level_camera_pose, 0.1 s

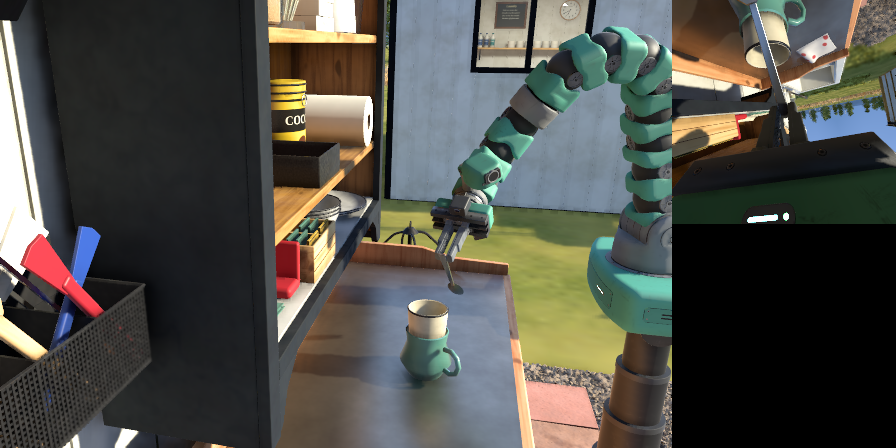R 207 377 993, -45 51 -73, 86 1 -51, 12. Camera 613, 0 31 95, 100 0 0
R552594498455551427586501449012

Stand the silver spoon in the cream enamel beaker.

R548587493452537420586501448000
